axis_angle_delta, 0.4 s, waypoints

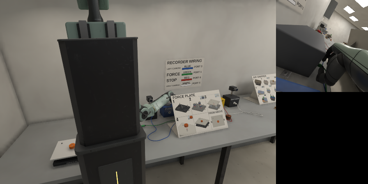R 355 -712 871, 6 -33 -94, -21 -93 32, 15, tips 21 32 129, 23 80 130, 8 53 84, -13 49 76. Base. Camera -604 28 1480, 90 -27 -34, -30 -95 -3

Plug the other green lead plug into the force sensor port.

position: -2.8 8.5 4.8; rotation: 0.59 0.74 0.33 17.1; gripper: 1.1; thumb: 0.1 0.2 0.0; index: 0.0 -0.1 0.0; middle: 0.0 0.0 0.5; ring: 0.0 0.0 0.4
base: 0.0 0.0 0.0
